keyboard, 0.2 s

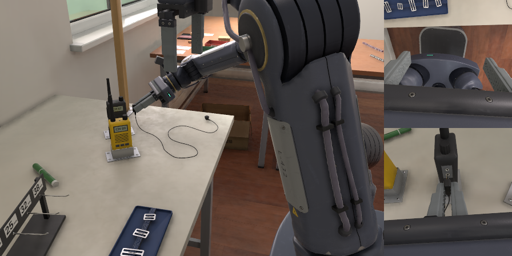R -176 458 1026, -81 50 -30, -34 0 94, 8. L -12 168 605, 0 100 0, 37 0 93, 110. Base. Camera 543, 0 46 89, 100 0 0

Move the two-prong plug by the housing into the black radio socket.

R> a3 r1 e1 x8
